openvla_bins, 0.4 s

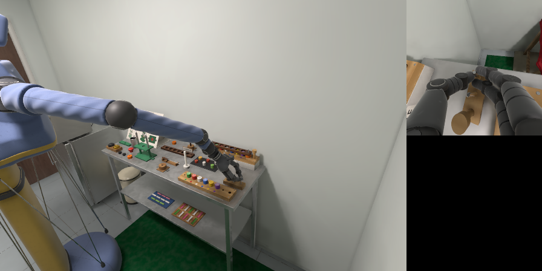R 212 244 1250, 70 66 28, -37 67 -64, 0, tips 0 -11 175, 15 12 179, -15 5 175. Base. Camera 1702, -8 -90 -43

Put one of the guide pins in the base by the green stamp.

117 76 106 128 128 128 0 128 128 128 128 128 128 128 128 128 128 128 128
